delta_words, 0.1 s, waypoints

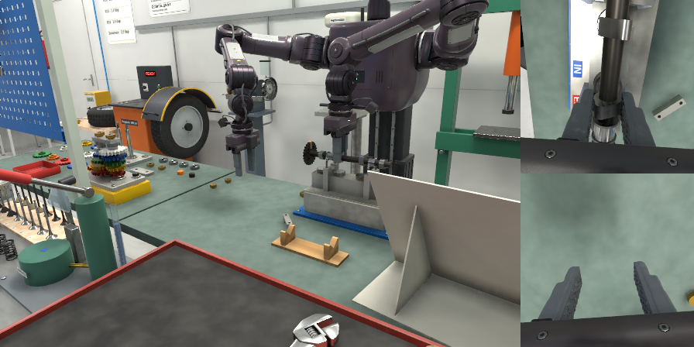R -67 379 1157, 1 100 0, 61 0 79, 52. L 212 320 1051, 0 100 0, -61 0 -79, 25. Base. Camera 1360, -2 32 95, 100 5 0

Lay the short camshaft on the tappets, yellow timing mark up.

R right 1 tipaway 0 L right 1 down 8 tipaway 0 close 25 B500500500
